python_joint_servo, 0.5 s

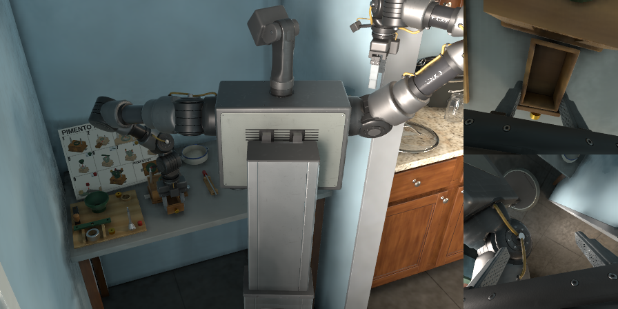R joints 27 142 43 140 -50 83 118, 161 -280 645, 0 0 -100, 92 -38 0, 110. L joints 68 62 -123 116 -44 -30 -22, 296 399 34, 0 0 -100, 39 -92 0, 56. Torso joints 897. Base. Camera -1101 55 1201, 83 6 -55, 6 -100 -3
right.servo_j([0.472, 2.470, 0.753, 2.439, -0.874, 1.454, 2.055])
right.gripper.move(0.110)
left.servo_j([1.181, 1.075, -2.147, 2.027, -0.761, -0.531, -0.388])
left.gripper.move(0.056)
torso.move(0.897)
base.move(0.000, 0.000, 0.000)

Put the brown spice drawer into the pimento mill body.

right.servo_j([0.472, 2.470, 0.752, 2.439, -0.876, 1.453, 2.051])
left.servo_j([1.192, 1.071, -2.140, 2.001, -0.770, -0.504, -0.404])
left.gripper.move(0.046)
